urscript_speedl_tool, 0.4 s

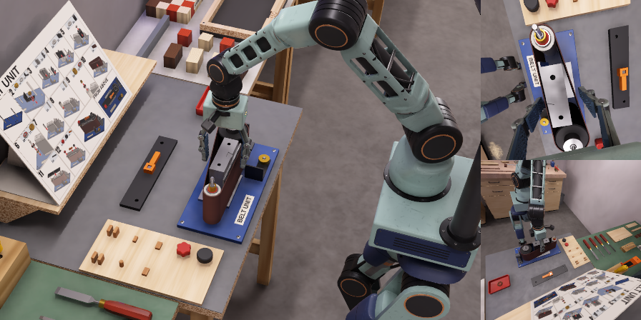R 4 1297 1308, 0 100 0, -98 0 22, 84. Base. Camera 1400, 2 71 71, 100 -3 0

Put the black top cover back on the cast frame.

speedl(in_tool([0.002, 0.013, -0.110, 0.00, 0.00, 0.00]), a=5)
rq_move(101)
set_base([0.000, 0.000, 0.000])
